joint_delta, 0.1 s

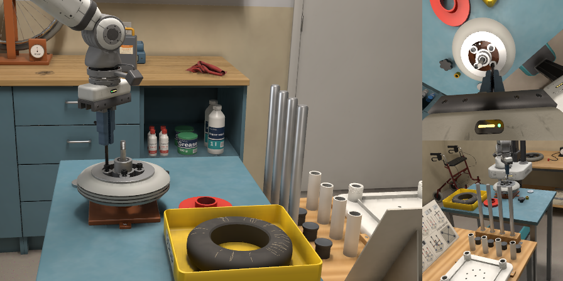R joints -27 22 104 0 54 -109, 512 234 167, 1 0 -100, -69 -73 -1, 5. Torso joints 489. Base. Camera 511 -932 534, 18 94 -30, 98 -18 4

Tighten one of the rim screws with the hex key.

R500501501500497525495
